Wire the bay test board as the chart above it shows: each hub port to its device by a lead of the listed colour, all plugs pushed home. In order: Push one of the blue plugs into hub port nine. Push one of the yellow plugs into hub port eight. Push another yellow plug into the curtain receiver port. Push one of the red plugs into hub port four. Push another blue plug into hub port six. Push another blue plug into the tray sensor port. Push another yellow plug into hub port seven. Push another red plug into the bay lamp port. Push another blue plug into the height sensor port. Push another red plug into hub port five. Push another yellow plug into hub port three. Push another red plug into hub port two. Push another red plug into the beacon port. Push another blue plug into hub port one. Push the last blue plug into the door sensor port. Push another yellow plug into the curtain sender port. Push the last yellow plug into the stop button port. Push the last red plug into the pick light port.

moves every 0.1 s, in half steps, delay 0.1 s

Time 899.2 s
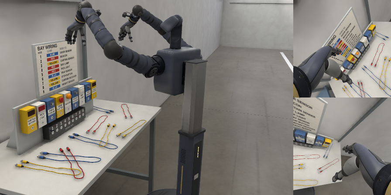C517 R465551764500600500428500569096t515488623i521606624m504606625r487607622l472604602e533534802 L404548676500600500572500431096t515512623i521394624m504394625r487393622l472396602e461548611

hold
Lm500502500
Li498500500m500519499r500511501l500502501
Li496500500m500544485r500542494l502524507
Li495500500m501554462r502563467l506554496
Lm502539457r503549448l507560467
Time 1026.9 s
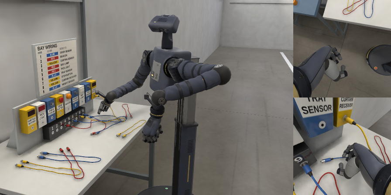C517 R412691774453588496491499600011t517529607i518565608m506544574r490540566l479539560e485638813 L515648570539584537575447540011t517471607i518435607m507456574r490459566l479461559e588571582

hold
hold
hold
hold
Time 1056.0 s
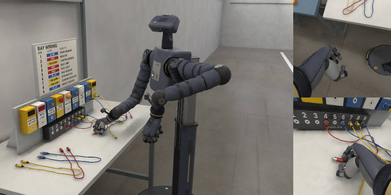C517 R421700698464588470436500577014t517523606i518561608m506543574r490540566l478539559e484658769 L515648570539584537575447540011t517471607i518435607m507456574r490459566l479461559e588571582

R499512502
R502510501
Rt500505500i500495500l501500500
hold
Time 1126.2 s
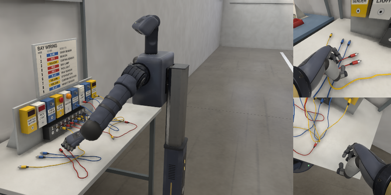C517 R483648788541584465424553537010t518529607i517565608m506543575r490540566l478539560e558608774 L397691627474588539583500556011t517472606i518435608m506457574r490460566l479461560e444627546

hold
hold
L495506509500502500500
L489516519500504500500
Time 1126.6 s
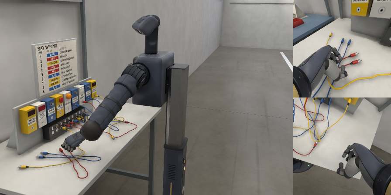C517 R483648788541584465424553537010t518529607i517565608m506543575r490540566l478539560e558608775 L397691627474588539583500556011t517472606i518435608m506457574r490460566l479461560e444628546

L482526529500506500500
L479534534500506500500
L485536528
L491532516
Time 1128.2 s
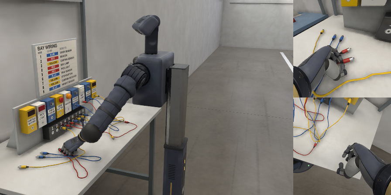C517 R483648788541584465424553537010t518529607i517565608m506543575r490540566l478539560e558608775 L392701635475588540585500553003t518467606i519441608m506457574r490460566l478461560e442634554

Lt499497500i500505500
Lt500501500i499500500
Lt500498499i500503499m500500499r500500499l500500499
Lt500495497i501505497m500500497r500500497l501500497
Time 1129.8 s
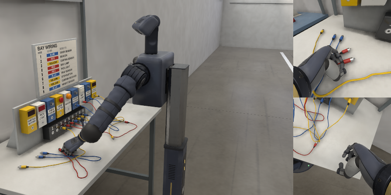C517 R483648788541584465424553537010t518529607i517565608m506543575r490540566l478539560e558608775 L392702635475588540585500553000t518464605i519446607m506456564r490459557l478459552e442634554

hold
hold
Lr499498499
hold
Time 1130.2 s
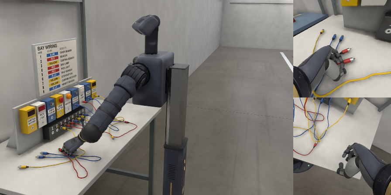C517 R483648788541584465424553537010t518529607i517565608m506543575r490540566l478539560e558608775 L392702635475588540585500553000t518464605i519446607m506455563r490458556l478458551e442634554

hold
hold
L500500500
L500494500
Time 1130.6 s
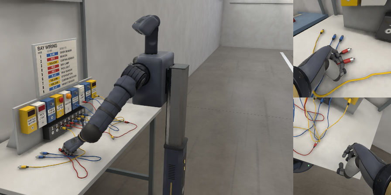C517 R483648788541584465424553537010t518529607i517565608m506543575r490540566l478539560e558608775 L392702635475588540585500553000t518464605i519446607m506455563r490457556l478458551e442634554

L500486500i501505498
L497470501t500498499i500503499r500500501
L498458504t500498500m500500501r500501502l501500501
L498456517504492497500m500500502r500501502l501501502
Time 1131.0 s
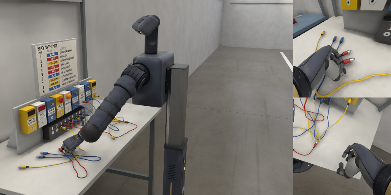C517 R483648788541584465424553537010t518529607i517565608m506543575r490540566l478539560e558608775 L392696635475588540585500553000t517464606i519446608m506455563r490457557l478458551e441632553

L494460536507484492500m500500503r500501502
L488470560510476490500e478526561
L486484576513466489500r500500501l500500501e477538588
L485492585515460490500e484544605
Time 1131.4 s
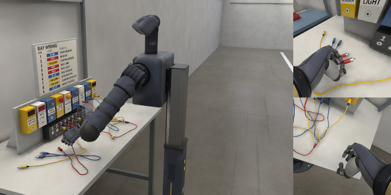C517 R483648788541584465424553537010t518529607i517565608m506543575r490540566l478539560e558608775 L390689647474587542573490567000t517465606i519446608m506455566r490458559l478459553e437638565

L483490589515458492500e489542612
L484490587515456494500e492534619
L484488584514456496500e497524622
L484490576510460499500e500512614
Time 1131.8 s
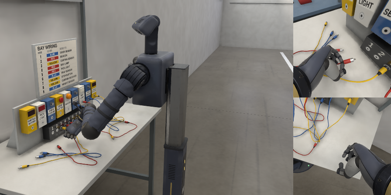C517 R483648788541584465424553537010t518529607i517565608m506543575r490540566l478539560e558608775 L386687666464584542547478585000t517465606i519446608m506455566r490458559l478459553e435645591

L482496566507464499500e500502600
L478506549504474500500
L473516533504486502500
L471522520502494501500
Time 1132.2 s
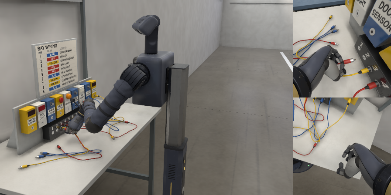C517 R483648788541584465424553537010t518529607i517565608m506543575r490540566l478539560e558608774 L381688677456582537530474592000t517465606i519446608m506455566r490458559l478459553e435645608

L473522512t501496498
L477518508i501504498m500500499r500500499l500500499
L485512503m500500498r500500498
L494506503t501497499i501503499m500500499r500500499
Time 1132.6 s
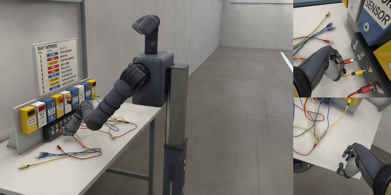C517 R483648788541584465424553537010t518529607i517565608m506543575r490540566l478539560e558608774 L376692679456582536529474592000t517464606i519446608m506455565r490458558l478459553e435644612

L497502501m500500501r500500501l501500501
Li500503499
hold
hold
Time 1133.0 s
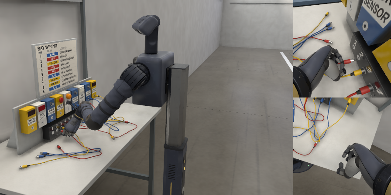C517 R483648788541584465424553537010t518529607i517565608m506543575r490540566l478539560e558608774 L375693679456582537529474592000t517464606i519445608m506455566r490458559l479459554e435644612

hold
hold
hold
hold
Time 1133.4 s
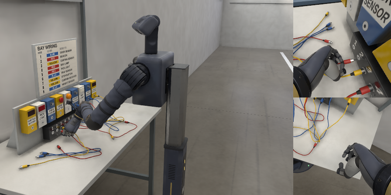C517 R483648788541584465424553537010t518529607i517565608m506543575r490540566l478539560e558608774 L375693679456582537529474592000t517464606i519445608m506455566r490458559l479459554e435644612

hold
hold
hold
hold
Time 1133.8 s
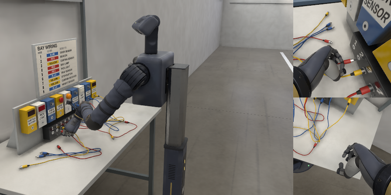C517 R483648788541584465424553537010t518529607i517565608m506543575r490540566l478539560e558608774 L375693679456582537529474592000t517464606i519445608m506455566r490458559l479459554e435644612

hold
hold
hold
hold
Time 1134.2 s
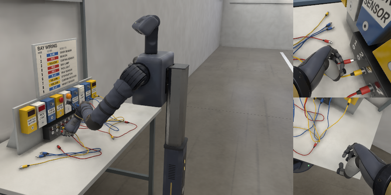C517 R483648788541584465424553537010t518529607i517565608m506543575r490540566l478539560e558608775 L375693679456582537529474592000t517464606i519445608m506455566r490458559l479459554e435644612

hold
hold
hold
hold
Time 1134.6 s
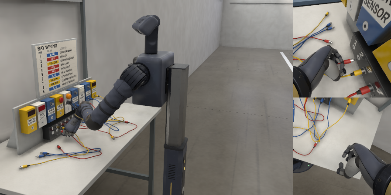C517 R483648788541584465424553537010t518529607i517565608m506543575r490540566l478539560e558608775 L375693679456582537529474592000t517464606i519445608m506455566r490458559l479459554e435644612

hold
hold
hold
hold
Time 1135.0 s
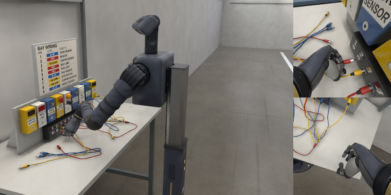C517 R483648788541584465424553537010t518529607i517565608m506543575r490540566l478539560e558608774 L375693679456582537529474592000t517464606i519445608m506455566r490458559l479459554e435644612

hold
hold
hold
L498500499500496500500
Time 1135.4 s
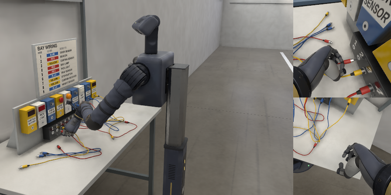C517 R483648788541584465424553537010t518529607i517565608m506543575r490540566l478539560e558608774 L375693679456582537529474592000t517464606i519445608m506455566r490458559l479459554e435644612

L496498500500494500500
L494498503500492500500
L492498502500492500500
L495498502
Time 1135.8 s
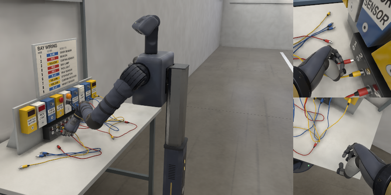C517 R483648788541584465424553537010t518529607i517565608m506543575r490540566l478539560e558608774 L374692679454582534524474594000t517464606i519445608m506455566r490458559l479459554e435643615

L495498502500498500500
L493500501
L489500503
L491500504
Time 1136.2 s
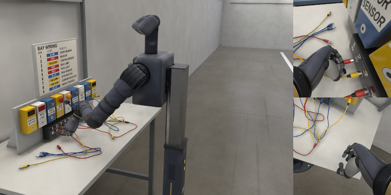C517 R483648788541584465424553537010t518529607i517565608m506543575r490540566l478539560e558608774 L372692680454582534523474594000t517464606i519446608m506455566r490458559l479459554e434642616

L492500502
Li501504498m500501501
Lt501496499
L497498501t502495498i501505497m500500499r500500499l500500499
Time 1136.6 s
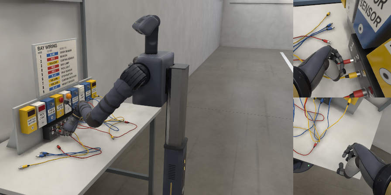C517 R484648788541584465424553537010t518529607i517565608m506543575r490540566l478539560e558608774 L372692680454582534523474594000t516464606i519445608m507456567r490458559l479459554e434642617

Lm500499498r500500498l500499498
Lt502494498i501506497m500499498r500499498
Lt502494497i501507496m500499498r500499498
Ll500500499
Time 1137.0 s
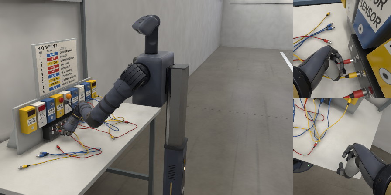C517 R484648788541584465424553537010t518529607i517565608m506543575r490540566l478539560e558608774 L372692680454582534523474594000t516463606i519446608m507455565r490457557l478459552e434642617

hold
Lm500500499
hold
hold
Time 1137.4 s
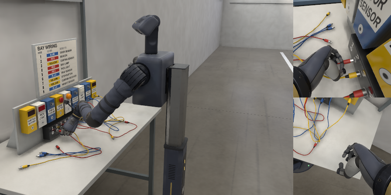C517 R483648788541584465424553537010t518529607i517565608m506543575r490540566l478539560e558608774 L372692680454582534523474594000t516463606i519446608m507455563r490457556l478459551e434642617

hold
hold
hold
hold
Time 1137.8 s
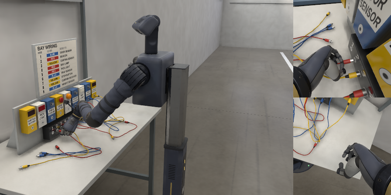C517 R483648788541584465424553537010t518529607i517565608m506543575r490540566l478539560e558608774 L372692680454582534523474594000t516463606i519446608m507455563r490457556l478459551e434642617

hold
hold
L495496502t502493497
L492492502i502508496
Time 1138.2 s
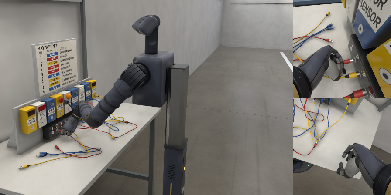C517 R483648788541584465424553537010t518529607i517565608m506543575r490540566l478539560e558608775 L372692680454582534523474594000t516463606i519446608m507455563r490457556l478459551e434642617

L488490505
L487490507
L484490509t501492496
L481492510
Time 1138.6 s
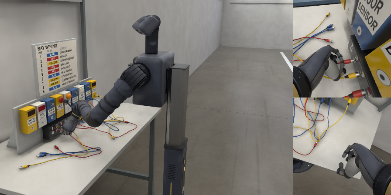C517 R484648788541584465424553537010t518529607i517565608m506543575r490540566l478539560e558608775 L371691680454582533523475594000t517463606i520445608m507455563r490457556l478459551e434641617

hold
hold
L485494506
hold
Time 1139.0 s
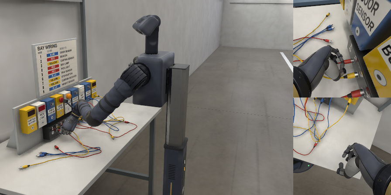C517 R484648788541584465424553537010t518529607i517565608m506543575r490540566l478539560e558608775 L371691680454583533522475594000t517463606i520445608m507455563r490457556l478459551e433641618

hold
L488496505t501496498i500505497m500501502r500501502l501500501
L491496504t500503501i498497499m500502507r500503504l501501503
L496498503t500507501i498491499m500501507r500502508l501502507
L501500498t500509502i498490500m500500506r500501507l500501504
L505502496t502508502m500500506
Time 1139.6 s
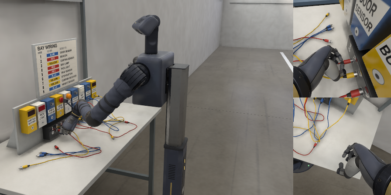C517 R483648788541584465424553537010t518529607i517565608m506543575r490540566l478539560e558608774 L370691681454582534523474594007t517469607i518437608m507456570r490460564l479460557e434641618

L509500496t501503500i499498500r500500502l500500502e498500492
L514490496t500500499l500500502
L515480492r500500501
L522468485500502500500l500500501
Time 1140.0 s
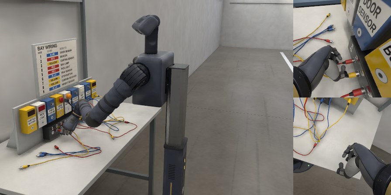C517 R483648788541584465424553537010t518529607i517565608m506543575r490540566l478539560e558608775 L373689680454582534523474594011t517472606i517435608m507457574r490460566l478460558e433642615

L526462473498506499500
L524466452492518498500
L517478427486530497500l501501501e487498411
L508494402480540496500e484488382
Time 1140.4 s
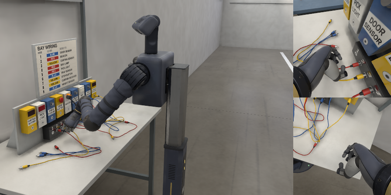C517 R483648788541584464424553537010t518529607i517565608m506543575r490540566l478539560e558608775 L378682670459584535535479591011t517472606i517435608m507457575r490460566l478461559e432643601

L500506386475546496500e490478367
L498514383474550497500e499470365
L498516387476548498500e505462373
L501524410479538500500e511466401
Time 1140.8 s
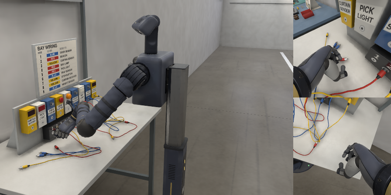C517 R483648788541584465424553537010t518529607i517565608m506543575r490540566l478539560e558608775 L379684647471591531562493578011t517472606i517435608m507457575r490460566l479461560e431639579

L500528436486526501500
L498528467493514501500
L500522488497506501500
L501514498
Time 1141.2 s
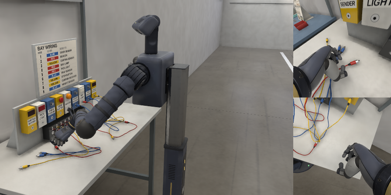C517 R483648788541584465424553537010t518529607i517565608m506543575r490540566l478539560e558608774 L379690635476593527575500567011t517472606i517435608m507457575r490460566l479461560e434634564

hold
hold
hold
L492506507
L484514516
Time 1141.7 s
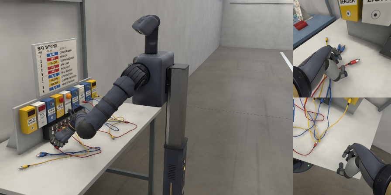C517 R483648788541584465424553537010t518529607i517565608m506543575r490540566l478539560e558608774 L379691635476593527575500567011t517472606i517435608m507457575r490460566l479461560e434634564

L477526526
L472534530498502499500
L479536525
L489532512
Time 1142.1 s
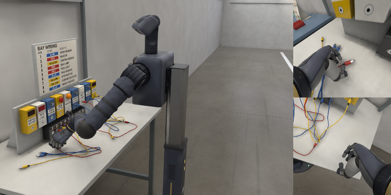C517 R483648788541584465424553537010t518529607i517565608m506543575r490540566l478539560e558608774 L373697641477593527575500566011t517472606i517435608m507457575r490460566l479461560e433637572

L495524504
L499514502
hold
hold
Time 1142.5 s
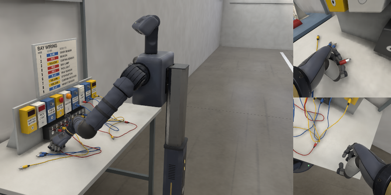C517 R483648788541584465424553537010t518529607i517565608m506543575r490540566l478539560e558608774 L372701642476593527575500566011t517471606i517435608m507457575r490460566l479461560e433638574

Lt500496500i500504500
Li500505500
Lt500496500i501505500
Li501505500
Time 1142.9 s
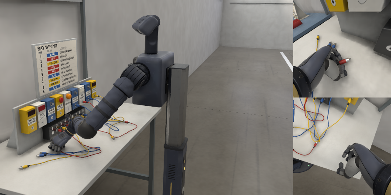C517 R483648788541584465424553537010t518529607i517565608m506543575r490540566l478539560e558608774 L373701642477593527575500566006t518469606i518438608m507457575r490460566l479461560e433638574

Lt500498500i500502500
Lt500501499i500501499m500500499l500500499
L500504500t500498498i500503498m500500497r500500497l500499498
Lt501496498i501505497l501500497
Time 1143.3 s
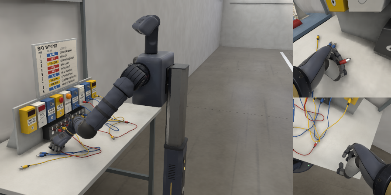C517 R483648788541584465424553537010t518529607i517565608m506543575r490540566l478539560e558608774 L373701642476593527575500566004t518468606i518440608m507457574r490460566l479461560e433638574

Li501504499m500500497r500500497l501500497
Lt500497499i501504499m500500497r500500497
Lm500500497r500500497l500500498
Lt500495498i501506498m500500497r500500497l500500498
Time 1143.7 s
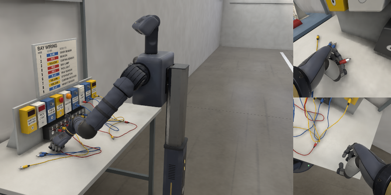C517 R483648788541584465424553537010t518529607i517565608m506543575r490540566l478539560e558608775 L373702642476593527575500566003t518466605i519441607m507457570r490460562l479461556e433639574

Lm500500497r500500497l500499498
hold
Lm500500497r500499498l500499498
hold
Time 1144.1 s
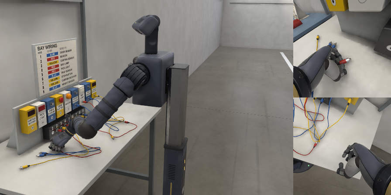C517 R483648788541584465424553537010t518529607i517565608m506543575r490540566l478539560e558608775 L373702642476593527575500566002t518466605i519441607m507457567r490460559l479460554e433639574

L500502500
Lm500499498r499499498l500499499
hold
hold
